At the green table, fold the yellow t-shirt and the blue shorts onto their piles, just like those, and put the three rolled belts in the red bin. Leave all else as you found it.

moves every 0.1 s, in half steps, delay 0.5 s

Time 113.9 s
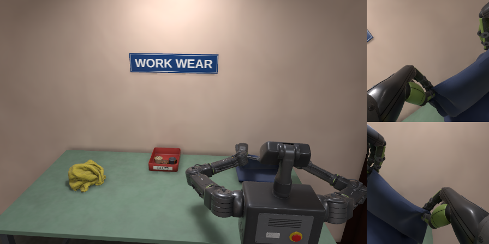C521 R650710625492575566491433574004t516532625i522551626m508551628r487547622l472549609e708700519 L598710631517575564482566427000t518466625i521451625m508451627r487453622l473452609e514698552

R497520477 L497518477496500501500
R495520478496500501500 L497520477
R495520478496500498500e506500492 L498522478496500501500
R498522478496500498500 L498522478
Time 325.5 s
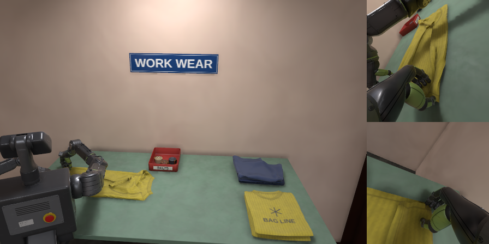C521 R302745650500600500413500549036t515521624i521572625m504573625r487573621l473575609e377703586 L293745596500600500410500457035t515479624i521428625m504429625r487428622l473425609e231693524

R502510499t500505500i500495500m500495500r500495500l500495500 Lt500495500i500504500m500504500r500505500l500505500
L500506497
R503508497i500495500m500495500r500495500l500495500 Li500504500m500505500r500505500l500505500
Rt501505500i500495500m500495500r500495500l500495500 Lt500496500i500505500m500505500r500505500l500505500
Rt501505500i500495500m500495500r500495500l500495500 L497508497t500496500r500505500l500505500
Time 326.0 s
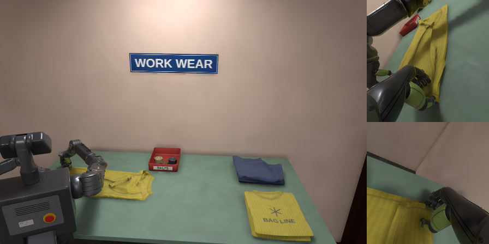C521 R302745650500600500413500549036t515521624i521572625m504573625r487573621l473575609e376703586 L293745596500600501410501457035t515479624i521428625m504428625r487428622l473425609e231694524

Rt501505500i500495500m500495500r500495500l500495500 L497508497t500496500i500505500m500505500r500505500l500505500
Rt501506500i500494500m500495500r500495500l500495500 Lt500495500i500505500m500505500r500505500l500505500
Rt501506500i500494500m500495500r500495500l500495500 Lt500495500i500505500r500505500l500505500
Rt501506500i500494500m500495500r500495500l500495500 Lt500495500i500505500m500505500r500505500l500505500
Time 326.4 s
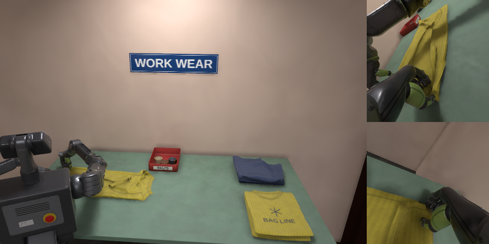C521 R302745649500600500413500549028t514523624i521566625m504567625r488567622l473569609e376703586 L293745596500600501410501457026t515474624i521432625m504433625r487434622l473431609e232694524

R502508499t501507500i500494500m500495500r500495500l500495500 Lt500494500i500505500m500505500r500505500l500505500
Rt500503500i500494500m500495500r500495500l500495500 Lt500494500i500506500m500505500r500505500l500505500
Ri500493499m500495500r500495500l500495500 Lt500493500i500506500m500505500r500505500l500505500
Ri500492499m500494500r500495500l500495500 L497508497t500493500i500507500m500505500r500505500l500505500
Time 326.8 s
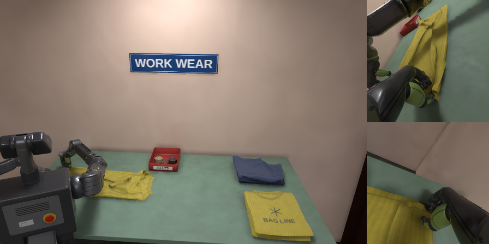C521 R302745649500600500413500549019t514526625i521560626m504560625r488560622l473562609e376703586 L293745596501600501410501457017t515470625i521437625m504438625r487440622l473438609e232694524

R502508499i500493498m500494500r500495500l500495500 L497508497498502501500t500492499m500505500r500506500l500505500
Rm500494499r500495500l500495500 L497508497t500490499i500502499m500506500r500506500l500505500
Rt501512498m500498499r500496500l500496500 L497508497t500491499m500506500l500504500
Rt503524493i499491496m501496497 Lt500495499m500507499
